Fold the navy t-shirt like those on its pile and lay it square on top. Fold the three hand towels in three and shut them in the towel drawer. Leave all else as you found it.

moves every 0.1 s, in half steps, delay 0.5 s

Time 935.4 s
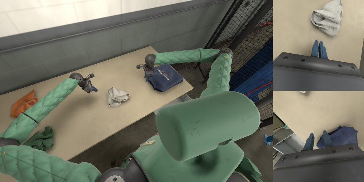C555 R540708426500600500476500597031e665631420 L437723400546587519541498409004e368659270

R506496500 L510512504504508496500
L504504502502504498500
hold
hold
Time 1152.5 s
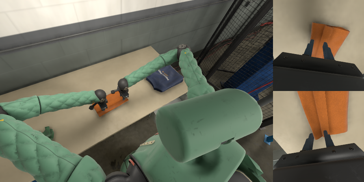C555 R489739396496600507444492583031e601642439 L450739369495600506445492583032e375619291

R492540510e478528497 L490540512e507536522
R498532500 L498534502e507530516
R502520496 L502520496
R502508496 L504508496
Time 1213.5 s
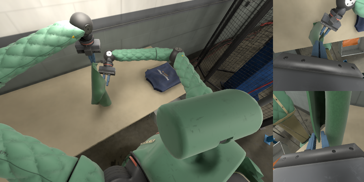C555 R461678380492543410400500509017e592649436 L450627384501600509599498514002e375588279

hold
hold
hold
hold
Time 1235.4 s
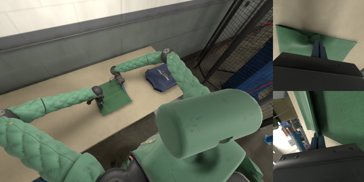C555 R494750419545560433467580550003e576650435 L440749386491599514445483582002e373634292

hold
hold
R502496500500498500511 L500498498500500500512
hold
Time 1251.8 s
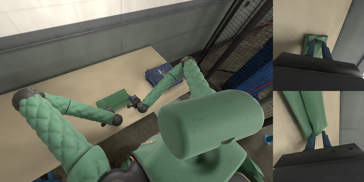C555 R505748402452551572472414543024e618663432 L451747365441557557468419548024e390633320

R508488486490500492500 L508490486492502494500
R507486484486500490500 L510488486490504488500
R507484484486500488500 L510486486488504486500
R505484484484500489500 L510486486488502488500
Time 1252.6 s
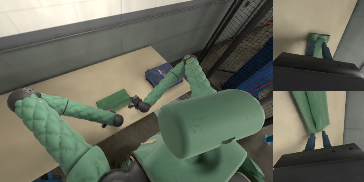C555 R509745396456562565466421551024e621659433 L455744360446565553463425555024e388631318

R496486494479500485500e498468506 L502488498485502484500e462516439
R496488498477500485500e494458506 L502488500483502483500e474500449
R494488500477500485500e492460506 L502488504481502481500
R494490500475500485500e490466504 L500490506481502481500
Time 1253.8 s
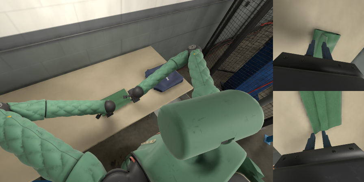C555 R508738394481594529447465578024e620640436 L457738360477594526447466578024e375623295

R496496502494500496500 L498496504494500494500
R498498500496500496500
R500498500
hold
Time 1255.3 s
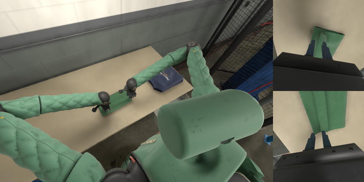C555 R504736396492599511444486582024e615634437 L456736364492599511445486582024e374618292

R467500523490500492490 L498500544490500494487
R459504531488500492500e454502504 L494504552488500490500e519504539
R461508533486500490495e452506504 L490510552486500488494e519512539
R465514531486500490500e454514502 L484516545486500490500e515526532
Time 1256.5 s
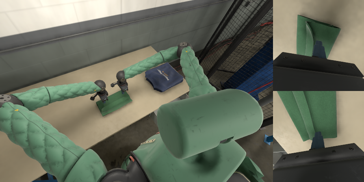C555 R490744410506599491444511582000e601637438 L451744383505599491445511583000e379623303

hold
hold
hold
hold
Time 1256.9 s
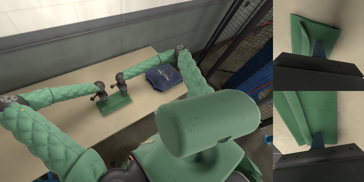C555 R490752410508599488445514582000e599643437 L450750384507599488445514582000e380628306

hold
hold
hold
R500496498
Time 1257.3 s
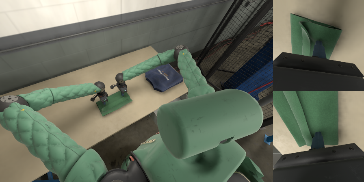C555 R490752410508599488445514582000e598643437 L451751384507599488445514582000e380629306

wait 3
R504496496 L502498496
R506496494 L504498492
R508498490 L506498488
R510498486 L509498484
R513496482 L511496480
R515492477 L513494478
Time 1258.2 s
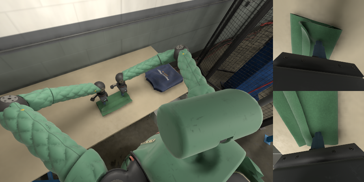C555 R490752410507599488445514582000e598643437 L451751384507599489445514582000e380628306

R517488473502500500500 L517490473
R519484471 L521488469
R519484471504500502500 L519490469504500502500
R519488471506500504500e504496500 L521494469506500504500
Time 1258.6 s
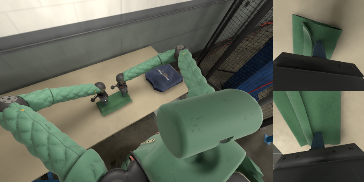C555 R491752408507599488445514582000e599643437 L452751382507599489445513582000e380628305

R519492467506500506500e504496500 L521498467506500504500
R521494467508500506500 L521498467508500506500
R521498469508500506500 L519498469508500506500
R519494471508500506500 L519494471508500506500
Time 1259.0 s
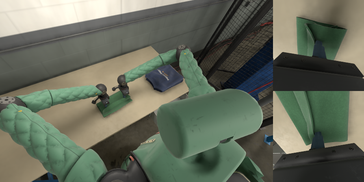C555 R495750403507599489445513582000e602642437 L455749377507599489445513582000e379628304

R515486475510500506500 L515484475510500508500e500492500
R511474482512500508516 L511474482512500508516e500486498
R506470490512500508500 L506470490510500508500e500482500
R500470496510500506527 L502472496508500506527e500484500
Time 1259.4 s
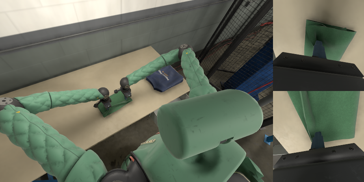C555 R499749397504600494444507583000e605640437 L459749371504600494445507583000e378627302

R496476502506500504500 L498476502508500506500
R498482504506500504507 L496482502506500504505
R498484504 L496484504504500502500
R498490500502500502500 L498490502502500502500
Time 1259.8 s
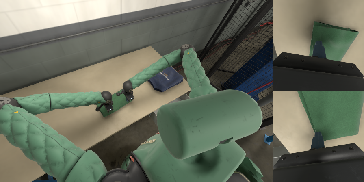C555 R502747393500600501444499583000e608640437 L462747366500600500445499583000e378624301

hold
hold
hold
hold
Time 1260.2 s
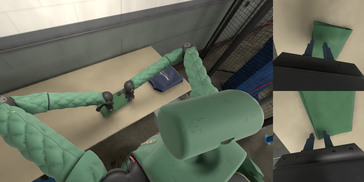C555 R502742393495600507445492583031e609637437 L462742366495600507445492583031e377621300

hold
R500498498
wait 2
R498502496500498500504 L500502494502498500503
R494508496500496500514 L498508490502496500514
R490518496502494500500 L498518486500494500500
R490526496502492500506 L497526484500492500516
R494532496500494500500 L498532488
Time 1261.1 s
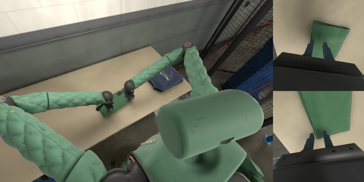C555 R501741393494599509445490583030e610637437 L462741367494599508445490583031e377620300

R496534496500496500500 L500534492500494500500
R498534498e482520499 L500534496e508526510
R502530496e484518499 L500530498
R502522498e492512500 L502524498e502530504
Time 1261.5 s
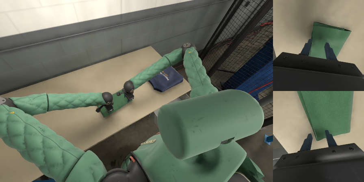C555 R500743393494599509442489581044e608638437 L462743365494599508443490581045e377622299

R502514498e490512498 L502514498e496534496
R500504498e492508500 L500504498e500522492
hold
hold
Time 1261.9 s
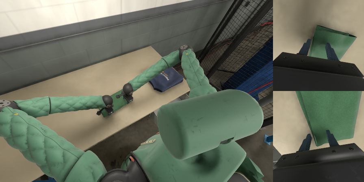C555 R499750393494599509440489579050e605642437 L461750364494599508439490579050e377628300

hold
hold
hold
R500500498
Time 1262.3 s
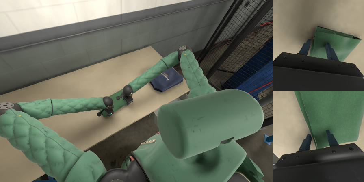C555 R499754393494599509440489579051e604644437 L461754364494599508439490579050e377633299

R500502498 L502502498
R500504498 L502504498
R502504498 L500504498
R502504498 L500504498
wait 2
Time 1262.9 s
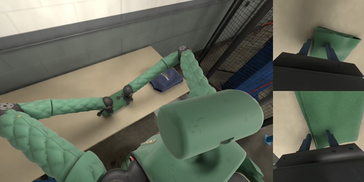C555 R499754393494599509440489579050e604644437 L461754364494599508439490579050e376633299

L500502498
R500504498
L500504498
R502502498
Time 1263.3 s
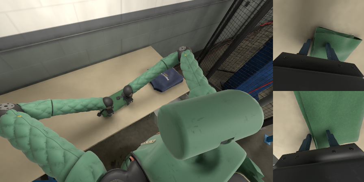C555 R499755393494599509440489579051e604645437 L461755364494599508439489579050e377633300

hold
hold
hold
R500502498500500498495 L500502498500500500495
R500504500 L500502500
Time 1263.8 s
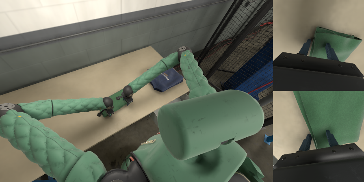C555 R499756393493599509440489579050e604645437 L461755364493599509439489579050e377634300

R500504500498500500490 L498504500500500500490
L498504500
R500504498498500498495 L500504498498500498495
R500504500500500498500 L498502500
R500504500500500498495 L498504500498500498495
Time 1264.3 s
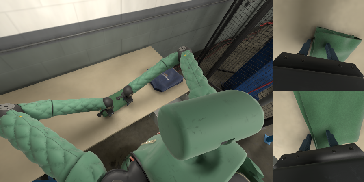C555 R499756393494599509440489579050e604645437 L461755364493599509439489579050e377634300

R500504500 L498504500
R500504500498500500494 L498504500500500500494
R498504500
R498504500500500500494 L498504500500500500495
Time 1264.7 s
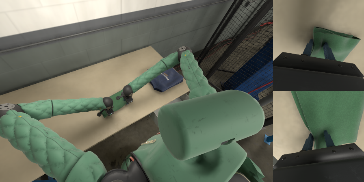C555 R498755393494599509440489579036e604645437 L461755365493599509439489579036e377634299

hold
R500504500500500498494 L498504500498500500495
R500504502 L498504500
R500504502498498500495 L498504500500500500493
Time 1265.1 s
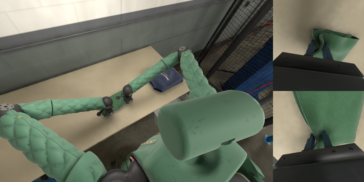C555 R498755394493599509440489579027e604645437 L460755365493599509439489579026e376634299

L498504500
R500504502500500500493 L498504500500500498494
R498504502500500498493 L498504500500498498494
R500504500500500498495
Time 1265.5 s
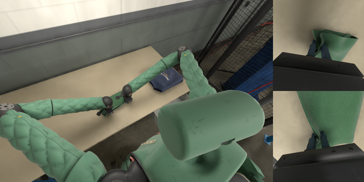C555 R497755394494599509440489579017e603645437 L460755366493599509440489579018e377633299

R500504500500500500495 L498504498498500500500
R502504500500500500495
R502504500500500500495
hold
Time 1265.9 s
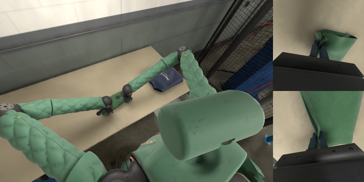C555 R497755395493599509439489579010e604644437 L460755366494599509440489579009e376633299

hold
hold
hold
R500500500 L498500500
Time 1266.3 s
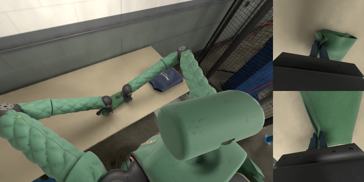C555 R497755395493599509439489579009e603644437 L460755366494599508439490579009e376633299

R498494502 L496494502
R496486506500502500500 L494486506502500502500
R494474510 L492476508
R492462512502502500500 L490462510502500502500
R490450512 L490450512502500502500
R492444510502500500500e498468502 L490442510502502504500e500460498
R494436506502502502500e500462502 L490436510504502504500e500460496
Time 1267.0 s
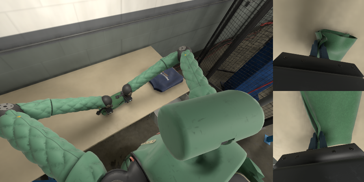C555 R497754395493599509439489579009e603644437 L459754367494599508439490579008e376633299

R496432502504502502500e502468502 L494434506e498458492
R500430500 L496432502502502502500
R502432500502502500500 L498430504502502504500
R500430500502504502500 L498428502502502504500
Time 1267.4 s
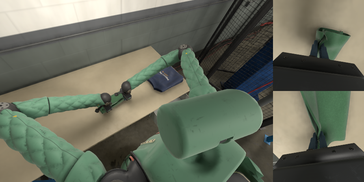C555 R495747398493599510440488579008e604640437 L457748369493599510440488579008e376628298

R502430498502504502500e508460500 L498428500502502502500
R502430498502502502500 L498430498502502502500
R502428496502502500500 L500432498e502462490
R502430496 L502430496e502460488
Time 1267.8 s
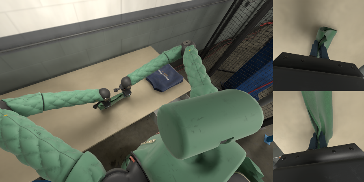C555 R494735399492599512441486580008e606632438 L456736371491599512441485579008e375618295

R506432492 L504430494500502500500e502464486
R508432490500502500500 L506432492e502470486
R508430488 L506430490e501468484
R509432484500502500500 L508434486500502502500e502470486
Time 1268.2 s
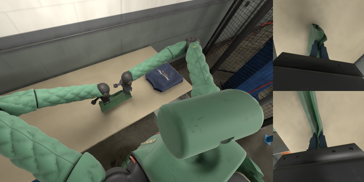C555 R494719399490599513443484580008e609624437 L455719372490598514443483580008e374610291

R511438484 L508438486e502470486
R512446486500502498500 L508446488500502500500e502476488
R508458488 L508458490
R506466490500502500500 L506466490
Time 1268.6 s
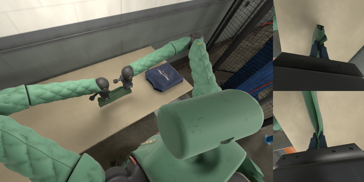C555 R495705398490599514444483581008e612616436 L456705371490598514443483581008e374601287

R504476492 L504476492
R504484494500502500500 L502484494
hold
R502496498 L500496498
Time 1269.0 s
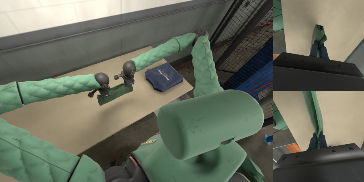C555 R497693396490599514444483581008e615609435 L457693369490598515444482581008e375593283

hold
hold
hold
hold
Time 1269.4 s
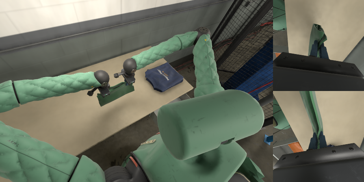C555 R498687394491599514445483582008e616607435 L458687367490598514445483581008e375591281

hold
hold
hold
hold
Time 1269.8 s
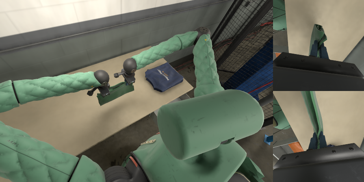C555 R498687394491599514445483582008e616607435 L458687368490598514445483581008e375591281

hold
hold
hold
hold
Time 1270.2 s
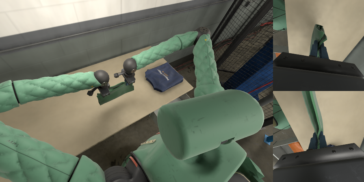C555 R498687394491599514445483582008e616607435 L458687368490598514445483581008e375591281

hold
hold
hold
hold
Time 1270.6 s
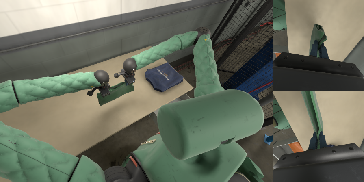C555 R498687394491599514445483582008e616607435 L458687368490598514445483581008e375591281

B500500497
B500500490
B500500480
B500500469
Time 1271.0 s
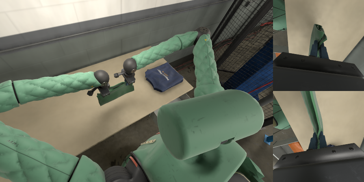C555 R498687394491599514445483582008e616607435 L458687368490598514445483581008e375591281

B500500460
B500500451
B500500443
B500500435
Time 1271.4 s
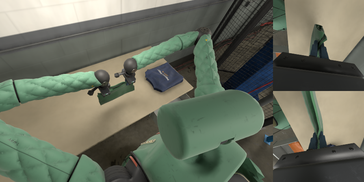C555 R499687394491599514446483583008e618607434 L460687369491598515446483582008e375591283

B500500429
B500500424
B500500421
B500500419
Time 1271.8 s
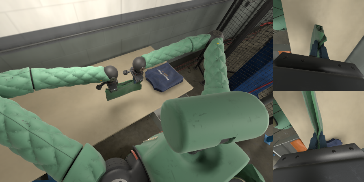C555 R515687400493599515456483588008e638607426 L473687379492598516455483588008e379591303

B500500417
B500500417
B500500420
B500500423
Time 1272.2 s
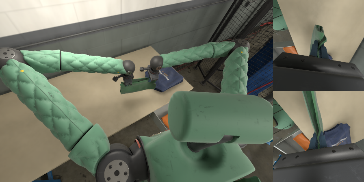C555 R546687406496599516475483595008e671607405 L500687394496598517474483595008e393591339

B500500429
B500500432
B500500439
B500500447
